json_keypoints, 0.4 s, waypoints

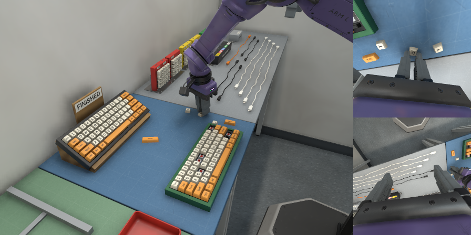R 353 -58 1146, 0 0 -100, 0 100 0, 94. L 529 189 840, -5 -16 -99, 95 -30 0, 14. Camera 195 877 1320, 45 -69 -56, -84 -54 0
{"right": {"points": [353.4, -58.6, 1265.7, 353.4, -115.4, 1145.6, 353.4, -1.4, 1145.7]}, "left": {"points": [535.0, 209.1, 958.7, 545.4, 184.3, 840.5, 512.7, 194.5, 840.5]}}

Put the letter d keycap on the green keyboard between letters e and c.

{"right": {"points": [352.9, -58.5, 1265.9, 352.9, -115.3, 1145.9, 352.9, -1.3, 1146.0]}, "left": {"points": [514.0, 235.2, 988.7, 528.1, 213.6, 870.5, 497.2, 215.8, 870.5]}}
